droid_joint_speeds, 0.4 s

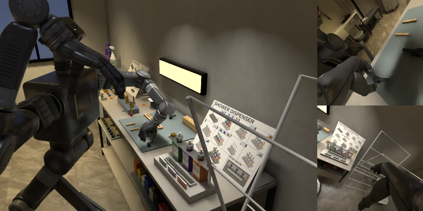R joints 110 67 -40 102 -75 116 -162, 321 -343 548, 0 0 -100, 89 45 0, 96, tips 15 -12 123, 21 106 124, 4 106 125, -13 107 122, -28 104 102. L joints 66 62 -89 109 102 -94 -124, 271 289 59, 0 0 -100, 99 16 0, 34, tips 15 -22 125, 24 -71 126, 6 -71 125, -10 -40 66, -21 -39 59. Torso joints 301. Base. Camera 596 -845 736, -21 90 -37, 98 22 -2

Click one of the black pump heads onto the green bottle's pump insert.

[0.00, 0.00, 0.00, 0.00, 0.00, 0.00, 0.00, 0.00, 0.000, 0.000, 0.000, 0.000, 0.000, 0.000, 0.000, 0.000, 0.000, 0.000, 0.000, 0.000, 0.000, 0.000, 0.000, -0.09, -0.05, -0.03, -0.09, -0.08, 0.08, -0.05, 0.65, 0.000, 0.000, 0.000, 0.000, 0.000, 0.000, 0.000, 0.000, 0.000, 0.000, 0.000, 0.000, 0.000, 0.000, 0.000, 0.000, 0.000, 0.000, 0.000]
